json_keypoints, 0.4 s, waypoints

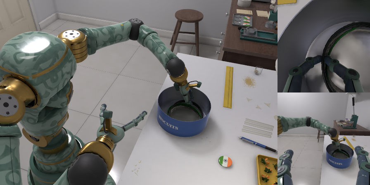R 362 -91 1051, -4 100 -7, 100 5 7, 83, tips 0 -50 96, 0 49 97. L 487 276 797, 45 7 -89, -6 -99 -11, 1, tips 0 5 96, 0 -7 97. Camera 525 -439 1436, -26 71 -65, 94 34 0
{"right": {"points": [367.5, -210.8, 1059.5, 310.9, -93.6, 1047.6, 413.8, -88.7, 1054.5], "thumb": [0.0, -49.5, 96.4], "index": [0.0, 49.0, 96.9]}, "left": {"points": [433.5, 267.9, 903.6, 486.6, 266.0, 795.5, 487.9, 286.9, 797.8], "thumb": [0.0, 5.4, 96.2], "index": [0.0, -6.6, 96.7]}}

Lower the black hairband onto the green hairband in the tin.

{"right": {"points": [367.2, -210.6, 1059.5, 310.7, -93.4, 1047.7, 413.5, -88.6, 1054.6]}, "left": {"points": [433.5, 267.9, 903.8, 486.3, 259.9, 795.0, 488.3, 293.1, 798.6], "thumb": [0.0, 12.6, 96.1], "index": [0.0, -11.5, 96.7]}}
